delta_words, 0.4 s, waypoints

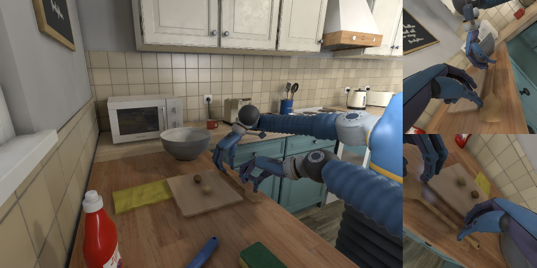R 110 375 742, 1 100 5, -92 3 -38, 26, tips 15 21 144, 23 62 142, 6 62 142, -10 63 137. L 167 361 585, -38 87 32, 67 50 -55, 29, tips 15 -20 144, 24 -64 142, 6 -64 142, -8 -32 71. Camera 416, 0 29 96, 100 1 0

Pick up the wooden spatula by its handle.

R left 2 down 13 tipaway 0 open 1t500500500i500500500m500499500r500500500 L right 2 down 29 away 3 tipaway 0 open 1t500500500i500499500m500500500r500500500
